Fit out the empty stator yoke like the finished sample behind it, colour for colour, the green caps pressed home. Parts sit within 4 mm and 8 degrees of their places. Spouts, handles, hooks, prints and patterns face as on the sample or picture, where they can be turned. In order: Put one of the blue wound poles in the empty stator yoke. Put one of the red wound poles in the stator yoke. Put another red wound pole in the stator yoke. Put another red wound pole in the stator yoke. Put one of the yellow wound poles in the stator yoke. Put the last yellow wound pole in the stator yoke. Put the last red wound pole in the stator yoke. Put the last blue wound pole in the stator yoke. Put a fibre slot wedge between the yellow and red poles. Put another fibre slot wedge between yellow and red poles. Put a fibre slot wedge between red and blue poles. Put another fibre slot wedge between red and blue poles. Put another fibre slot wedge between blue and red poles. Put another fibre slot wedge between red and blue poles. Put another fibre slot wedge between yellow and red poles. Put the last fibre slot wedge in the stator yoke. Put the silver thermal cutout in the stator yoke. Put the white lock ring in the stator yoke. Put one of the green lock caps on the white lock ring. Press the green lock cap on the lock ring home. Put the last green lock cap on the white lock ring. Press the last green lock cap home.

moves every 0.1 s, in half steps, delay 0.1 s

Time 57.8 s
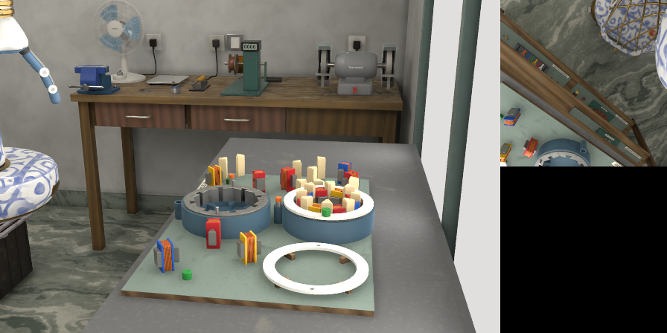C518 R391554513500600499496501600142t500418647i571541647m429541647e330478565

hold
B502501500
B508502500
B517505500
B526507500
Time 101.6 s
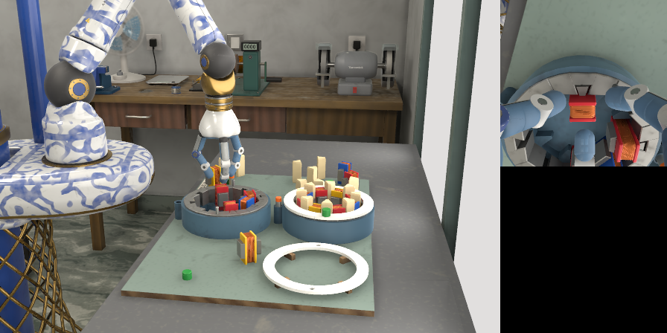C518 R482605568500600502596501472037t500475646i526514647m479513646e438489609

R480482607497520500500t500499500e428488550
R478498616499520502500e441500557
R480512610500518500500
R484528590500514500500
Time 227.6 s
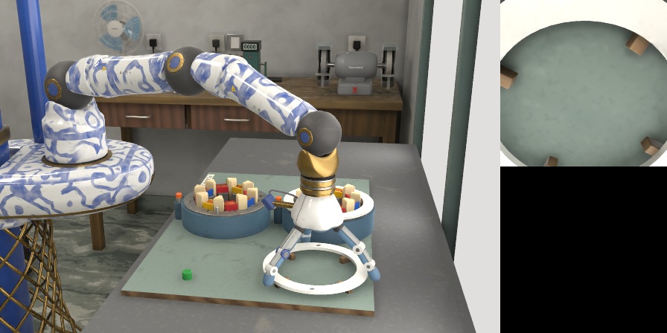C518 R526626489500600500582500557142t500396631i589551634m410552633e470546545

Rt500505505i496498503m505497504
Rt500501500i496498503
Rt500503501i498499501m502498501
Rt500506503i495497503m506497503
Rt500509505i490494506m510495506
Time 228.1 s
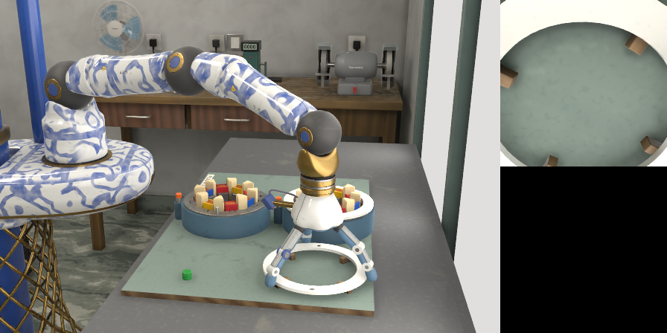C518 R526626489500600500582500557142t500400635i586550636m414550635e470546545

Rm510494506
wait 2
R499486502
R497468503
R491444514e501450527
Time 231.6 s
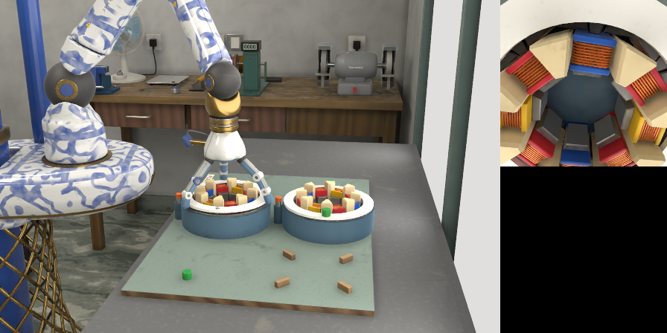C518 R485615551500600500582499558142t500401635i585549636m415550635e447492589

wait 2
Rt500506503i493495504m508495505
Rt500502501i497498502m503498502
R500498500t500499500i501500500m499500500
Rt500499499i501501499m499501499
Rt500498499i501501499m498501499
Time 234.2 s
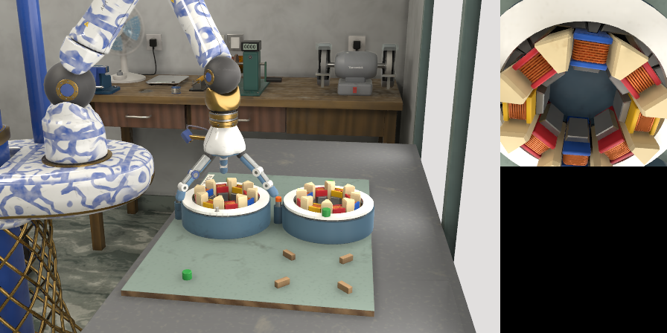C518 R485612551500600500582500557142t500392628i594554630m405555629e444490589

R500462513500502500500t500512509i491494507m510494507
R500456528500504500500t500513509i492496506m509495507
R500454544500506500500t500512508i490495507m511494508
R498458563500508500500t500510506i489494507m510494507
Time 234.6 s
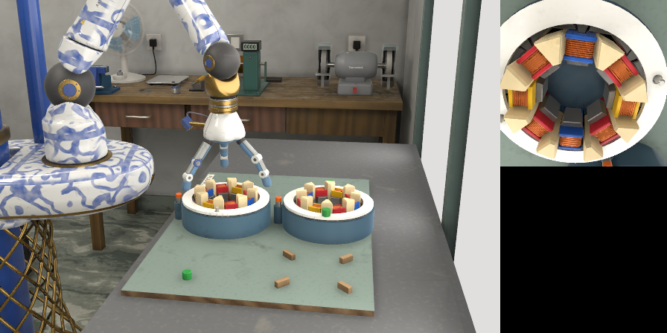C518 R485604554501600500583499556142t500408641i582547639m418547639e439487593

R498468576500512500500t500509503i489493505m510494505
R500478582502512501500t500508502i490494503m510494503
R499486584500512503500t500506500i491495501m508495501
R499492584500512500500t500504500i490494500m510494500
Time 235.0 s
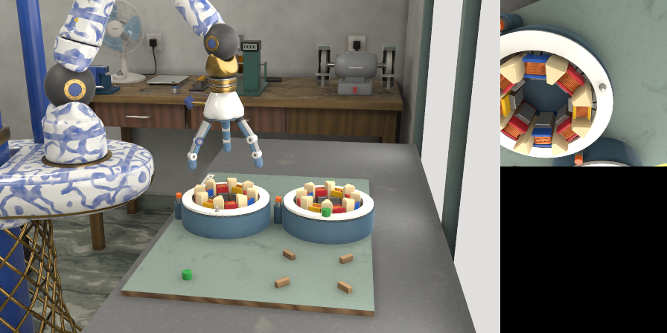C518 R485597569501600500587499549142t500421647i568539646m431540646e429483597

R499498587500514500500t500504500i490494500m510494500
R499504587502514501500t500508500i490494500m510494500e489502530
R498512586502512501500t500509500i490494500m511494500e495504535
R497520583503512500500t500509500i490494500m511494500
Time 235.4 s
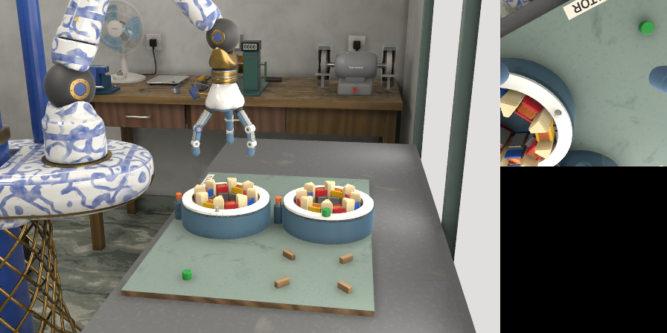C518 R485596587500600499591500541118t500428647i556532647m444532647e424482602

R498530578503512500500t500508500i490494500m511494500
R499544571500510500500t500508500i490494500m511494500
R501554560500508500500t500509500i490494500m510494500
R499560543500506500500t500509500i490494500m510494500
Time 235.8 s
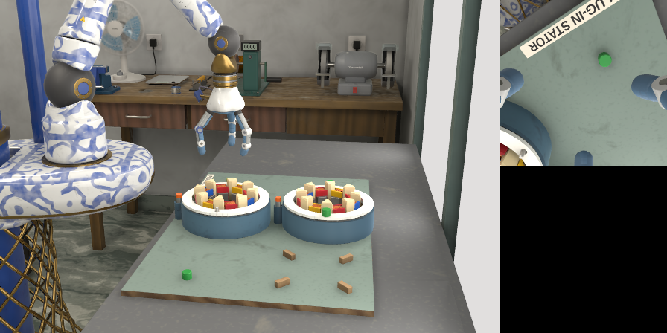C518 R485603603500600499594500533091t500440647i543525647m457525647e426484611

R499560527503504500500t500510500i489494500m510494500
R499554514503504500500t500509500i489494500m510494500
R499544507t500510500i489494500m510494500
R500530503t500512500i489494500m510494500
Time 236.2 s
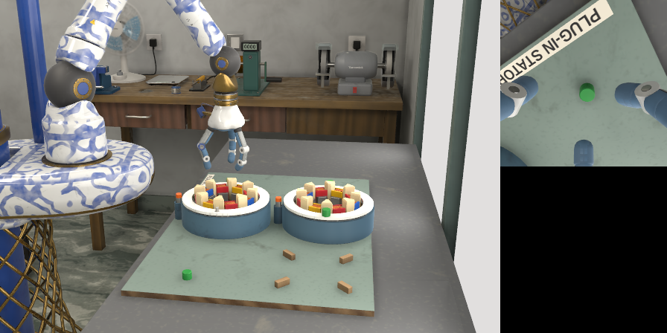C518 R485615610500600500596500529064t500452647i531518647m469518647e433490617

R500518500t500512500i490494500m510494500
R500510500t500513500i495497500m505497500
Rt500513500i496498500m505497500
Rt500513500
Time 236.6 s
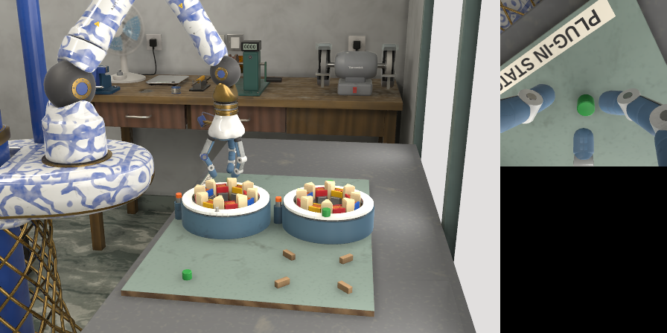C518 R485620611500600500596500529037t500467647i519511647m480512647e437492618

Rt500503498i495497498m506497498
R501500498t500503500i499499500m501500500
R504504495t500503500
R508510493
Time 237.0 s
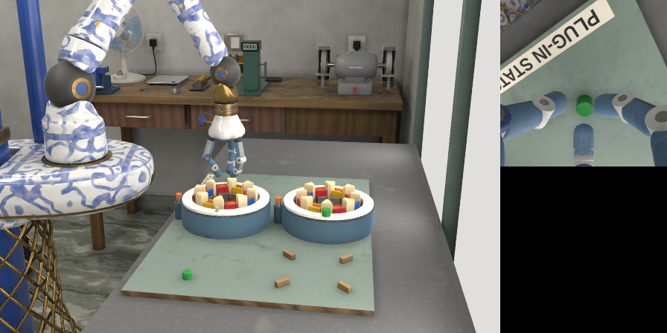C518 R485620611500600500596500529024t500476646i516509646m484509646e437492618

R507516495m499500500
R501520498
R500514500
R500506500
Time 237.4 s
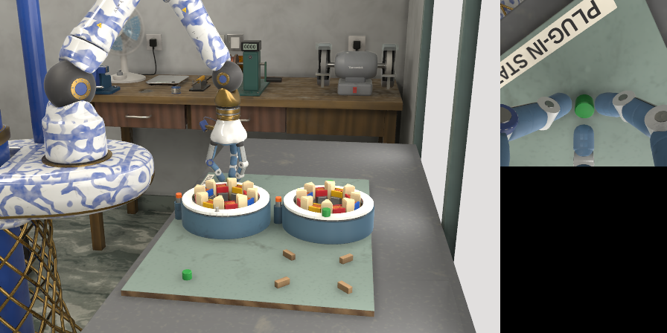C518 R486623610500600500596500529024t500480647i517510647m483510647e440494618

hold
hold
Rt500503500i497498500m502499500
Rt500505500i495497500m504498500
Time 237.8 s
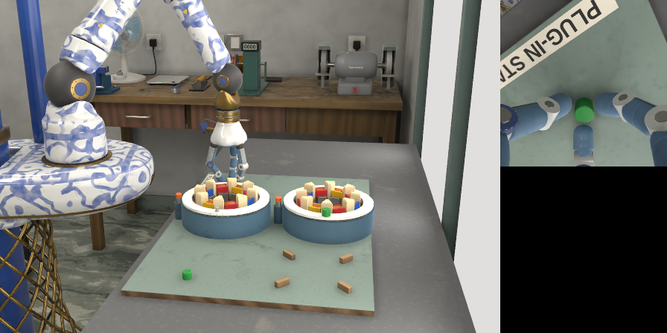C518 R486624610500600500596500529023t500480647i517510647m483510646e441495619

Rt500505500i495497500
Rt500505500i495497500m504498500
Rt500501500i499499499m504498500
Rm502499500
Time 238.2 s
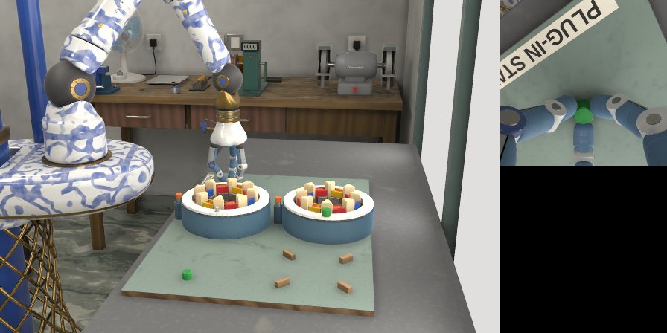C518 R486624610500600500596500529014t500485647i513507648m487508647e441495619

Rt500505498i493496497m504497498
Rt500509496i489494495m508495495
Ri489494495
hold
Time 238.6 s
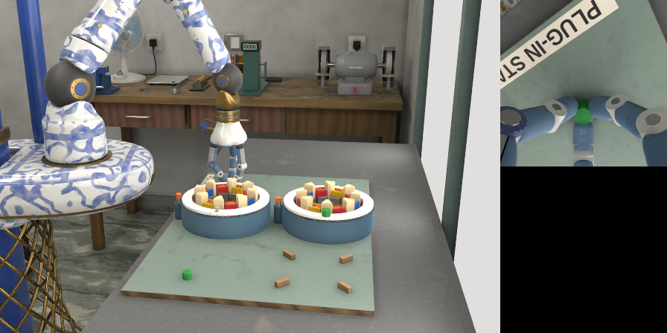C518 R486624610500600500596500529012t500486647i512507647m488507647e441495619

Ri491494495
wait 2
R500486500e487496507
R500470500e476488504
R499448494
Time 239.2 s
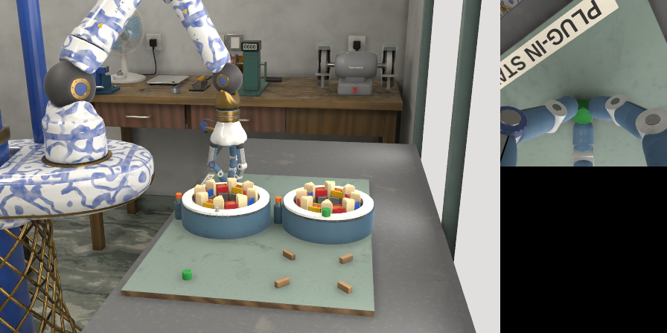C518 R486623610500600500596500529012t500486647i511507647m488507646e440494619

R501430486
R502418468500498500500i491493495m509495495
R505418450t500509496i489493494m510495495
R508436424499496502500t500510495i488492493m511494494
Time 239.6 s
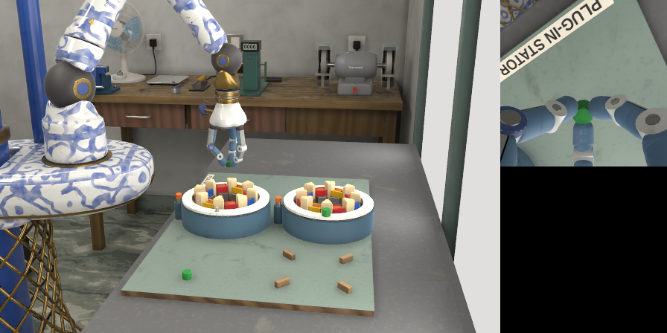C518 R486610607500600500596500530012t500486647i512507647m488507646e431488615

R510458402499496502500i487492493m512494494
R511482391499496502500
R508500391498496499500t500510495
R506516407m511493493e537512483
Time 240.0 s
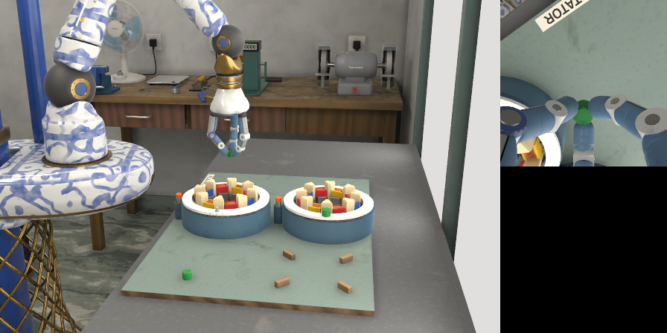C518 R488600588500600500595500532011t500486646i512507647m488507646e429484605

R505524427497498500500e539516490
R505526455e533516494
R503524477t500507497i491494495m507496496e524512496
R501514493500500500500e513506500
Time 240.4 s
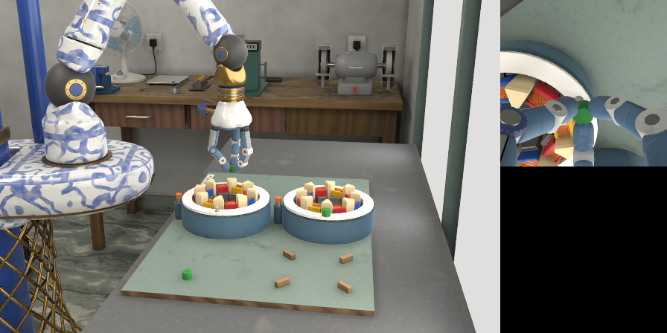C518 R489604572500600500594500534011t500486646i512507647m488507646e436487601

hold
hold
R500498500
hold
hold
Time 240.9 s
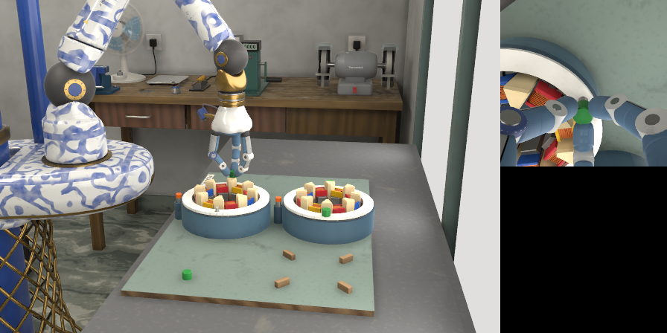C518 R489606571500600500594500534012t500486647i512507647m488507646e438487601

R500502500
R501506498500498500500
R501510498
R500512500
R500512500
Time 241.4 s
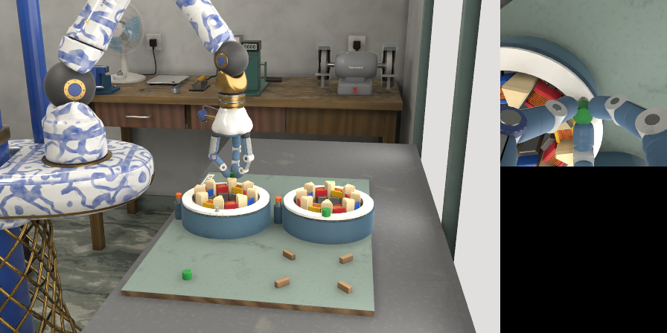C518 R489607571500600500594500535012t500486647i512507647m488507646e439488601

R498510499
R498510499
R500506500
hold
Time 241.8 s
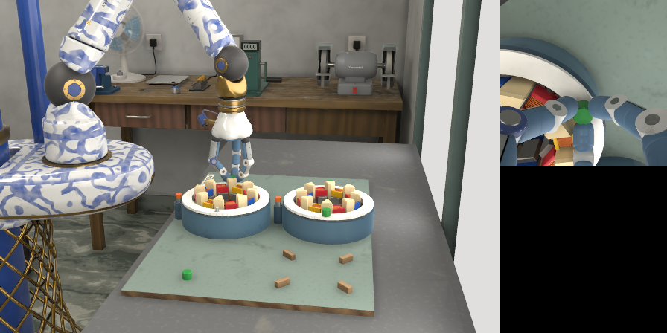C518 R489610571500600500594500535012t500486647i512507647m488507646e440489601

hold
Rt500505498i494495497m506497498
Rt500502499i498499499m502499499
Rt500499500i501500500m499500500
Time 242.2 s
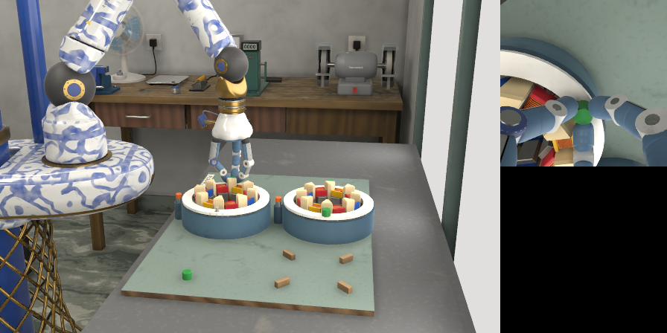C518 R489610571500600500594500535012t500486647i512507647m487507646e441489601

Rt500499500i501501500m499501500
Rt500498500i502501500m498501500
Rt500497500
Rt500497500i503501500m498501500
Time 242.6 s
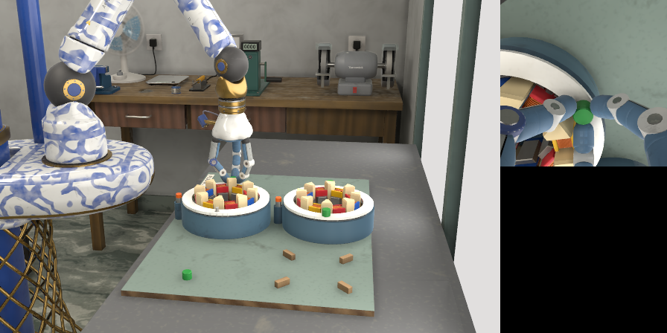C518 R489610571500600500594500535016t500484647i513508647m486508646e441489601

Ri503502500
hold
hold
R500498500i500500499
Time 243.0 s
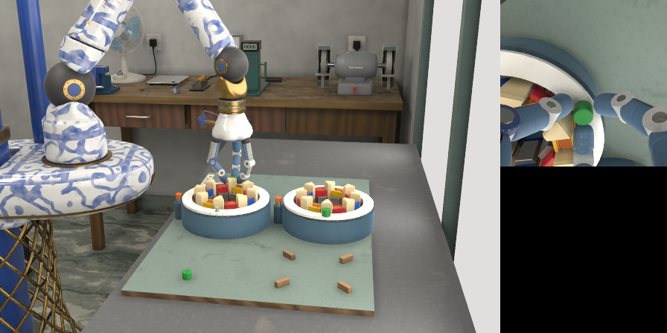C518 R489610571500600500594500535022t500481647i516510647m484509647e441489601

R500492500
R500486500
R498482499
R498482499
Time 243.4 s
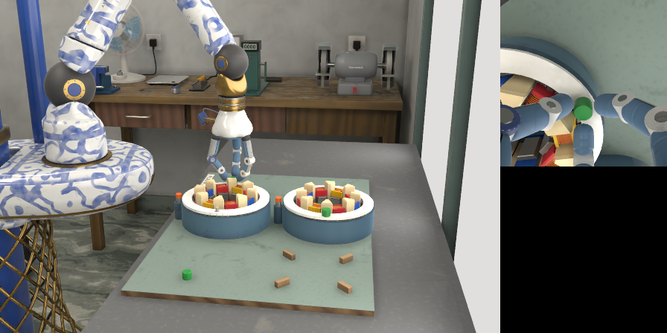C518 R489608571500600500594500535021t500481647i516509646m484509647e440488601

R500488500
hold
hold
Rt500501500
Rt500506500i496498500m504498500
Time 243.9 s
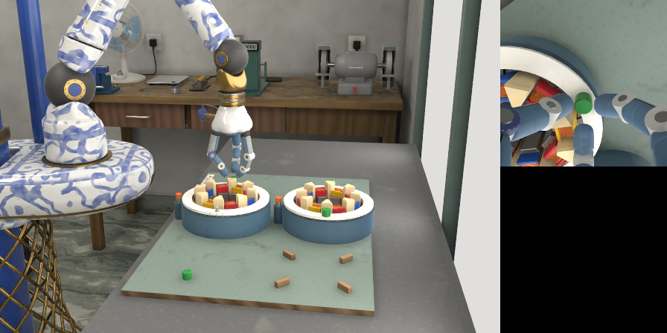C518 R489606571500600500594500535021t500481647i516509646m484509647e438487601

hold
Rt500506500i496498500m504497500
Rt500506500i496497500m504497500
Rt500506500i496497500m504497500
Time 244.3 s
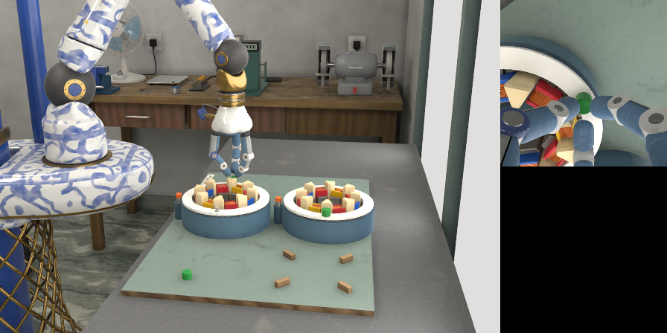C518 R489606571500600500594500535011t500488647i512507646m488507647e438487601

Rt500506500i496497500m505498500
Rt500505500i496498500m505498500
Ri496498500m505497500
R500502500t500502499i495497500m505497499
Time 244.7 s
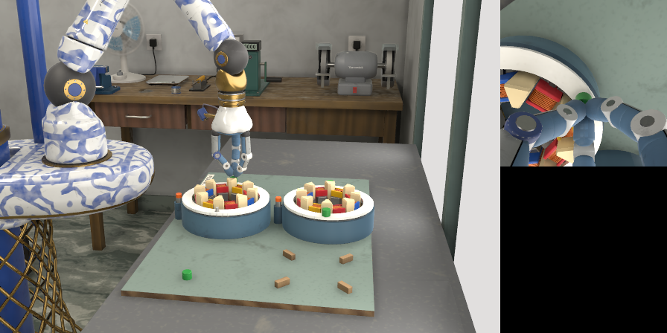C518 R489606571500600500594500535001t500494648i508505647m492505648e438487601

R500508500t500505497i495497497m505497497
R500512500i495497497m505496496
R500512500m506496496
R500514500501500498500t500509496i492495495m509494495
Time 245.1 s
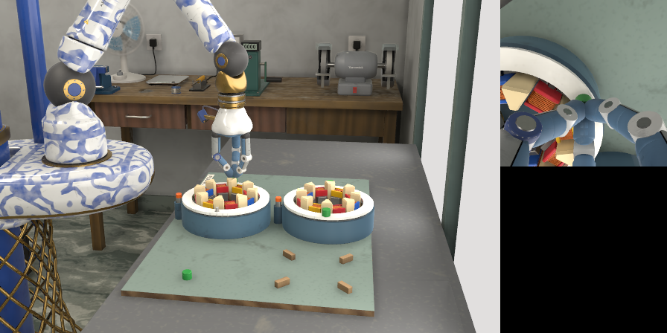C518 R489607571500600500594500535000t500494647i507505647m493504647e439488601

R500520500
R500524500500500500500
R502526501
hold
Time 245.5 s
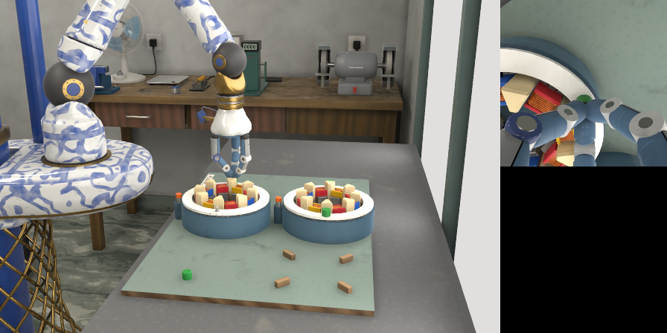C518 R489607571501600500594499535000t500495647i507505647m494505647e439488600

hold
R503516500
R503508500
R502500501
R502494501t500509496
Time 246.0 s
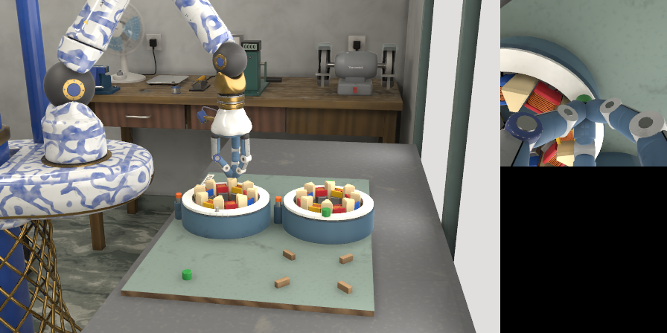C518 R489607571500600500594500535000t500495647i507505647m494505647e439488601

hold
R500496500t500507496
Rt500508495i491494494m510493494
Rt500509495i489493494m511493493
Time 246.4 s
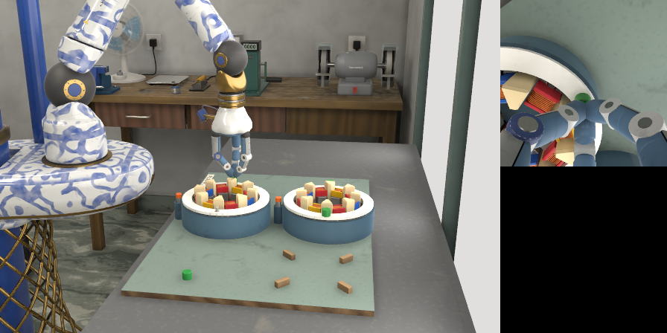C518 R489607571500600500594500535000t500495647i507505647m494505647e438487601

Rt500509495
Rt500504497i494496496m506495496
Rt500494498i503501498m497501498
Rt500487500i509505500m490505500
Rt500488500i509505500
Ri507504501
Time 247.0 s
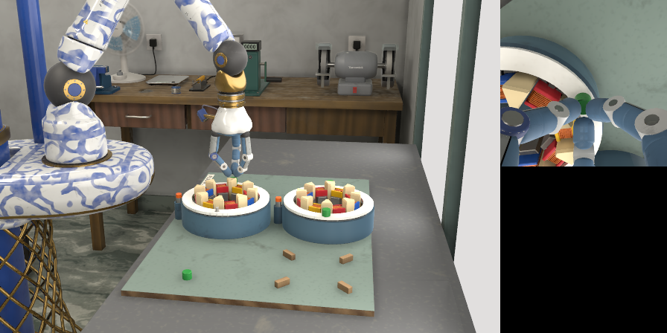C518 R489607571500600500594500535011t500486646i511507646m489507646e438487600

hold
hold
R500502500
R501512498
R500522497
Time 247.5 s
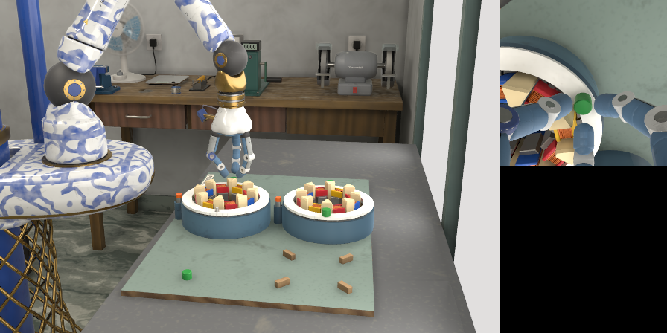C518 R489607571500600500594500535022t500481646i516510646m484509647e438487600

R500518500
hold
hold
hold
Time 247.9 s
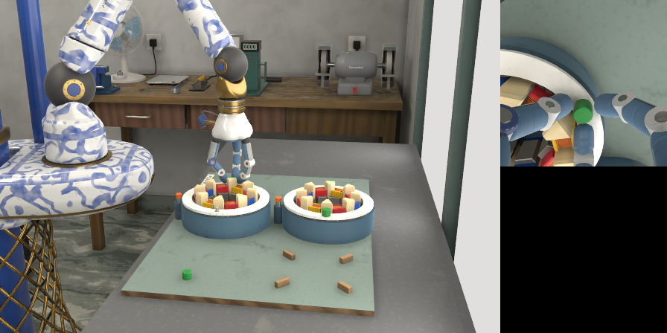C518 R489610571500600500594500535022t500481646i516510646m484509647e440489600

Rt500505500i496497500m505497499
hold
Rt500505500i496497500m505497500
Rt500501500i495498500m500499500
Rt500502499i498499499m502498499
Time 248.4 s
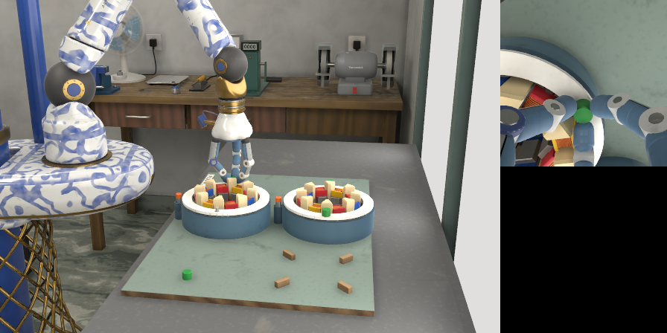C518 R489610571500600500594500535014t500485647i513507647m487508647e440489600

Rt500505497i494497496m507496496
Rt500507497i493496495m510495495
Rm509495495
hold
R500496500
hold
R500496500
Ri492495496m509495495
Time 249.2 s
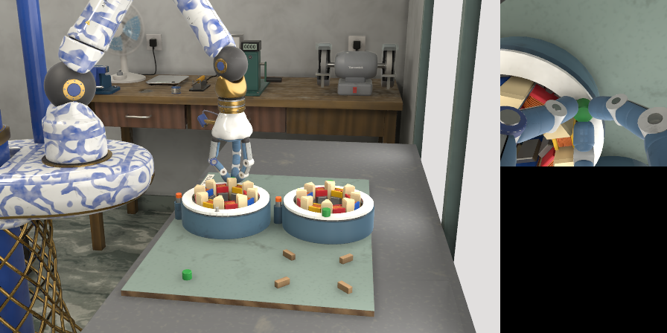C518 R489609571500600500594500535012t500486646i512507646m488507646e440489600

Rt500507496i491495495m510494494
Rt500508496i490494495m511493494
Rt500504498i495497497m506497497
Rt500500501i501500500m500500501
Rt500499500i501501500m499501500
Rt500498500i501501500m499501500
Rt500498499i502501499m498501499
Rt500497500i503501500m498501500
Rt500497500i503502500m497502500
hold
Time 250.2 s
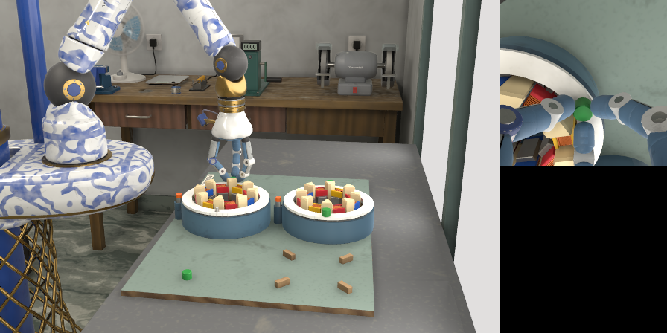C518 R489609571500600500594500535018t500483646i514508646m485509647e440488600

Ri502501501m498501500
Rt500499500i501501501
R498492499
R498476496
